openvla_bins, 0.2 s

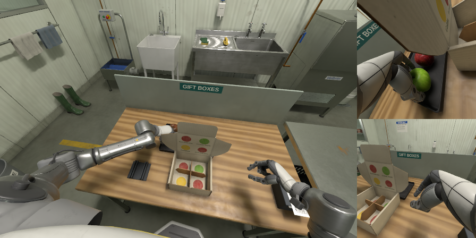R 306 224 574, -55 35 76, 15 -86 50, 6, tips 16 35 135, 17 66 136, 7 47 80, -11 44 71. L -59 132 872, 7 58 81, -86 45 -24, 46, tips 11 -7 134, 16 -92 135, 7 -47 79, -11 -43 71. Camera 779, 0 -68 -73

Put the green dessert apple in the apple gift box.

128 128 128 128 128 128 14 128 128 128 128 128 128 128 128 128 128 128 128 128 127 127 128 128 128 75 128 123 128 128 133 128 128 128 127 128 128 127
